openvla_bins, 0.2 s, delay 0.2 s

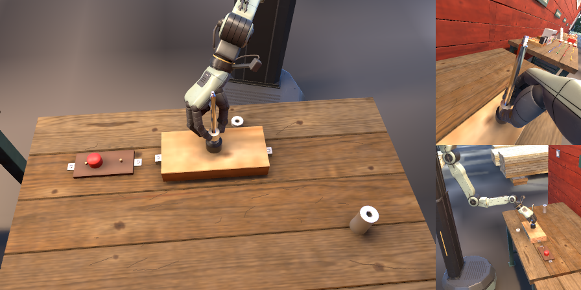R -14 -38 952, 18 80 57, -88 39 -27, 21, tips 20 34 148, 30 75 150, 8 73 150, -14 52 67. Base. Camera 905, 1 -55 -83

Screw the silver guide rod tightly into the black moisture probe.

128 130 131 128 128 128 13 128 128 128 128 128 128 128 128 128 128 128 128 128 128 128
